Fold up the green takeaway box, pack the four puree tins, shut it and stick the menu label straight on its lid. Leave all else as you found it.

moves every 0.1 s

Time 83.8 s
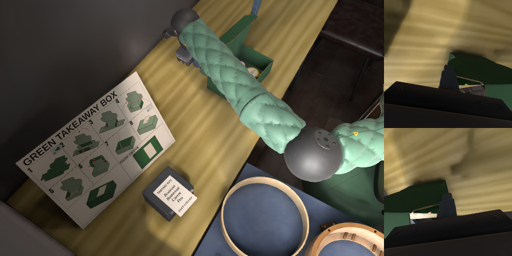C558 R560699506484597480562525574000e666665596 L503699438516597520562474574000e567646322

R501498497 L505498502
R503498495 L507498500
R506499493499499501500 L510499497
R509499490 L513499495
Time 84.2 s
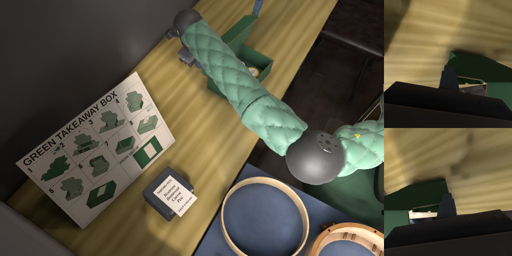C558 R561699504484597480561525575000e666664596 L505699437516597520562475575000e567646321

R512500487 L517500493e502501494
R514500484 L520500491
R512500481 L523500493
R509500477 L525500498
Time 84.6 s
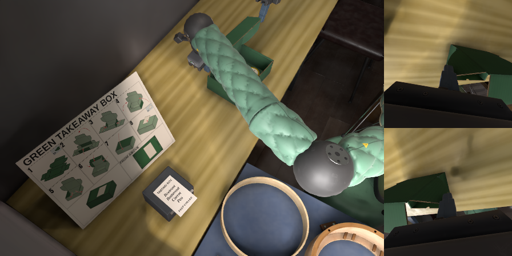C558 R566700497484597480561525575000e665664596 L514699433516597520562475574000e570646314

R504500475 L527499503
R499500473 L528499508
R494499473e477498484 L526499513e497498508
R491499479 L520499514e496496511
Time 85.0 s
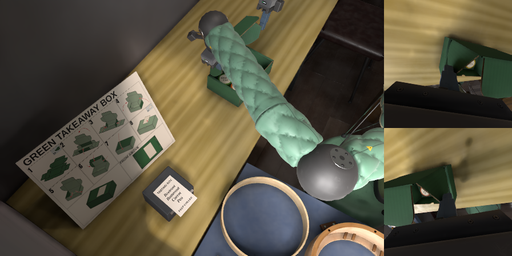C558 R566700487484597480561526575000e659663591 L523700436516597520562474574000e571646312

R498498496 L505498504
R508498516 L488497491
R509498532 L473498488
R504499538 L465499492
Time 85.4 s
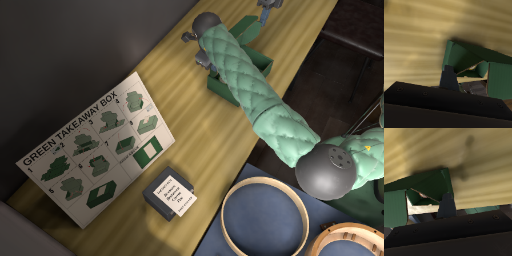C558 R566699494483597480561526575000e662664594 L516699434517597520562474574000e571646313

R491501532 L468500504e488503524
R482501522 L476501514e487499530
R486500511 L488499512e490501523
L498498504
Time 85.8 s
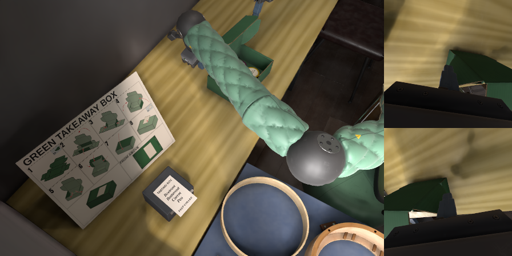C558 R560701502484597479561526575000e665666595 L507700438517597520561474574000e568646320

hold
hold
hold
hold
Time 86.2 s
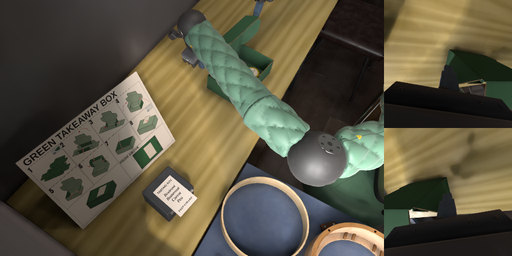C558 R561700502483597480561526575000e665665595 L508700438516597520562474574000e568646320

R500500501 L500500501
hold
R501499501
hold
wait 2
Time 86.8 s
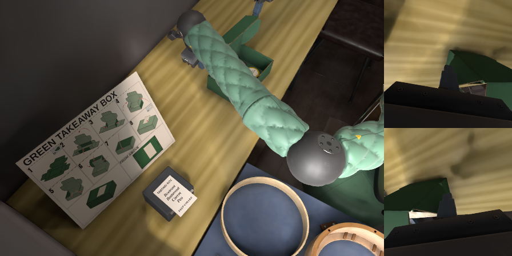C558 R561700503483597480561526575000e665666595 L507700438516597520562474574000e568646320

R495499494 L506499509
R489498487500501500500 L511499516
R488499483 L515499518
R490499482e481499486 L517498515e495498513
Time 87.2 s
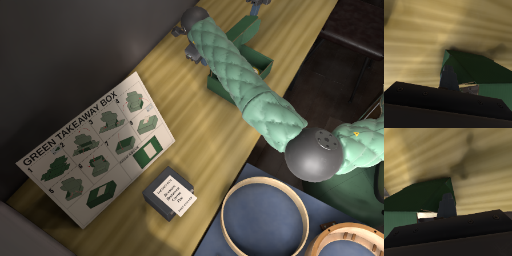C558 R557700498484597480562526574000e659665592 L511701443517597520562474574000e567646322

R495499482 L518498510
R499498485 L517498506
R500498488 L513498505
R499499491 L510499505
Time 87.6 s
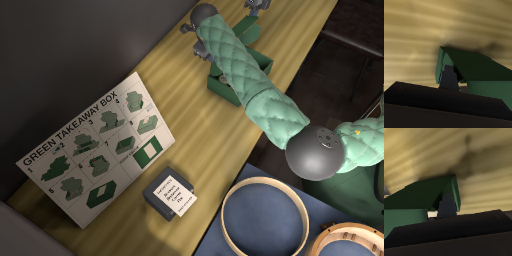C558 R555701491484597480562526574000e655664588 L517701446516597520562474574000e567644322

R503500493 L510500500
R509502492 L513502495
R513505488 L516505492
R515509487 L517508490
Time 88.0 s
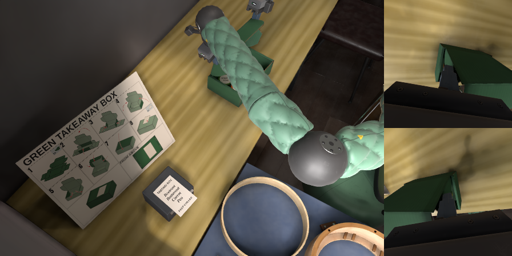C558 R558702488483597481562525574000e654664588 L521702444515597520562475575000e568645319

R516512487 L518512490e502507491
R514515487 L517514491e501506494
R513517488 L516517492
R511519490 L514518493
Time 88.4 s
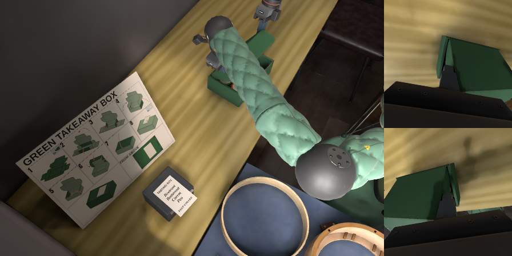C558 R564707482483597481562526574000e655666589 L528707438516597520562475575000e571647312

R510520491 L513520495
R508519492 L511519496
R507515494e497508498 L509515497
R504508496 L506508499
